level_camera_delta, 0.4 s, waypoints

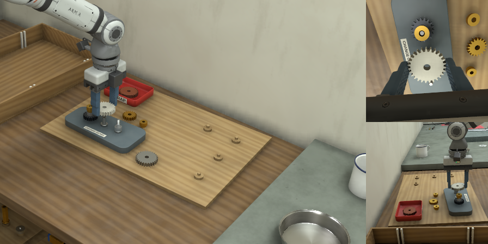R -133 852 1369, 0 100 1, 59 0 81, 56. Base. Camera 948, 5 54 84, 100 -9 0

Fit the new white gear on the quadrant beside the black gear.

R500517499500501500490 B500500500
